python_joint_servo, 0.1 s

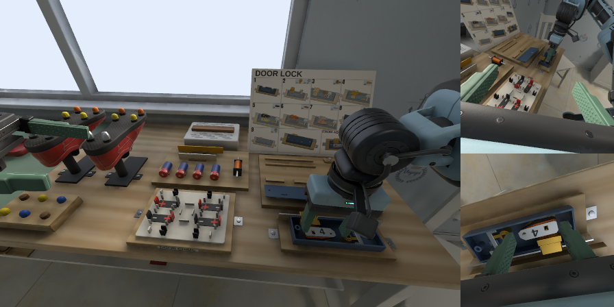R joints -15 123 55 131 -75 76 -94, 404 -253 61, 0 0 -100, 34 94 0, 66. L joints 86 39 -12 107 -63 83 -31, 495 168 250, 1 -96 -26, -100 -1 1, 110. Torso joints 263. Base. Camera 242 -19 398, 79 -18 -59, -22 -98 0
right.servo_j([-0.256, 2.152, 0.956, 2.294, -1.308, 1.324, -1.640])
right.gripper.move(0.066)
left.servo_j([1.501, 0.677, -0.210, 1.863, -1.098, 1.447, -0.546])
left.gripper.move(0.110)
torso.move(0.263)
base.move(0.000, 0.000, 0.000)

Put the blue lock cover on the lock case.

right.servo_j([-0.238, 2.178, 0.967, 2.212, -1.259, 1.349, -1.441])
left.servo_j([1.504, 0.677, -0.211, 1.862, -1.098, 1.448, -0.545])
